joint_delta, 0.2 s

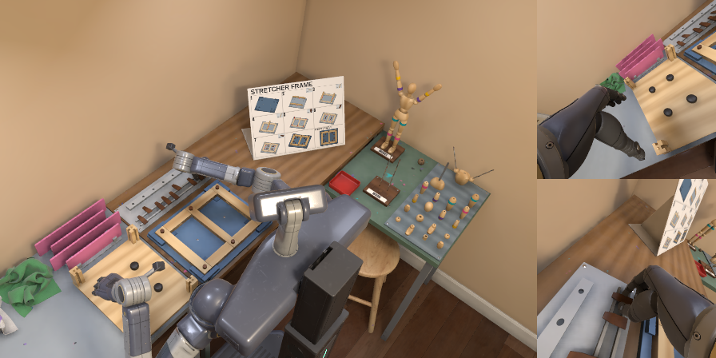R joints 19 68 -66 51 21 -104 117, 634 -278 11, 14 0 -99, -5 -100 0, 3, tips 15 34 124, 17 60 125, 6 44 69, -10 40 61, -21 40 54. L joints -99 -66 140 129 76 -112 27, 348 321 203, 0 0 -100, -100 0 0, 96, tips 15 12 123, 21 -106 124, 4 -106 125, -13 -107 122, -28 -104 102. Torso joints 501. Base. Camera -335 659 1571, 37 -54 -76, -76 -64 9

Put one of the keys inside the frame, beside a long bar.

R502506502506501494492497t502516495i502484494m500500498r500500498l500500498 B500500500
